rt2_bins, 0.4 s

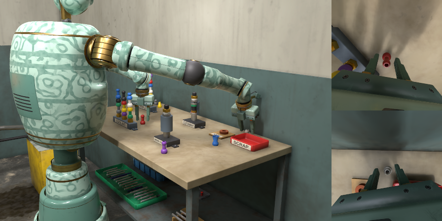R 589 -541 884, 34 0 -94, -1 -100 0, 44. L 435 -38 881, -1 1 -100, 50 -87 -1, 44. Base. Camera -742 -1181 1347, 74 62 -25, 64 -77 -1

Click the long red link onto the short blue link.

0 127 128 128 128 128 128 255 128 128 128 127 127 128 254 128 128 128
